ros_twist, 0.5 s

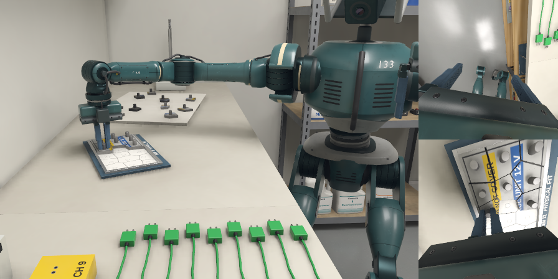R 364 -667 33, -1 1 -100, -73 69 1, 11. L 481 129 226, 0 0 -100, 0 -100 0, 110. Base. Camera 1220 -15 391, -89 -34 -31, -36 93 0

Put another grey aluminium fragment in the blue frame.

right_twist: {linear: {x: 0.000, y: 0.000, z: 0.000}, angular: {x: 0.00, y: 0.00, z: 0.00}}
right_gripper: {position: 0.024}
left_twist: {linear: {x: 0.000, y: 0.000, z: 0.000}, angular: {x: 0.00, y: 0.00, z: 0.00}}
left_gripper: {position: 0.110}
cmd_vel: {linear: {x: 0.000, y: 0.000}, angular: {z: 0.000}}
